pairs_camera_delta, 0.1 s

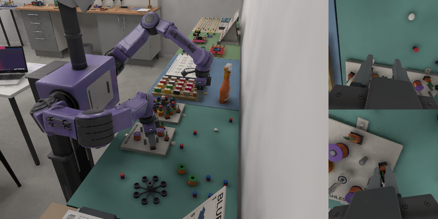R -53 144 1048, 14 82 55, 25 51 -82, 11. L 184 -61 1204, 1 85 53, -27 51 -82, 44. Base. Camera 732, -1 -85 -53

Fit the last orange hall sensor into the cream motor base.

R: position x=+0 y=+1 z=+1 grip=-11 | L: position x=+0 y=+0 z=+0 rotation rx=-0.1 ry=+0.0 rz=-0.1 | base forward=+0 left=+0 turn_left=+0.0
